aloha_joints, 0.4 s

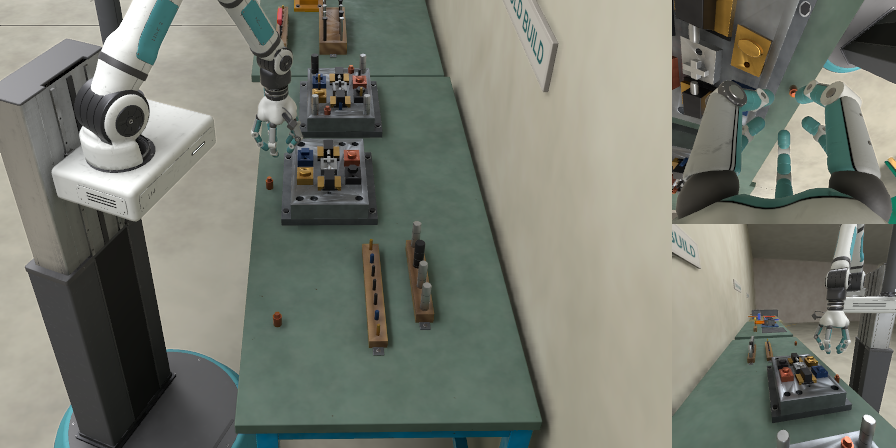R joints -71 33 118 0 29 -104, 208 436 1003, 0 0 -100, -100 8 0, 49, tips 0 -33 146, 33 -11 146, 19 26 146, -19 26 146, -33 -10 147. Torso joints 846. Base. Camera 1020 -1078 2164, -30 71 -64, 92 40 1
[-1.244, 0.576, 2.051, -0.004, 0.512, -1.809, 0.31, 0.000, -0.033, 0.146, 0.033, -0.011, 0.146, 0.019, 0.026, 0.146, -0.019, 0.026, 0.146, -0.033, -0.010, 0.147, 0.846, 0.000, 0.000, 0.000]

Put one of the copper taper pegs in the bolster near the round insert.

[-1.314, 0.748, 2.028, 0.005, 0.368, -1.664, 0.31, 0.000, -0.033, 0.146, 0.032, -0.010, 0.146, 0.019, 0.026, 0.146, -0.019, 0.026, 0.146, -0.031, -0.010, 0.147, 0.846, 0.000, 0.000, 0.000]
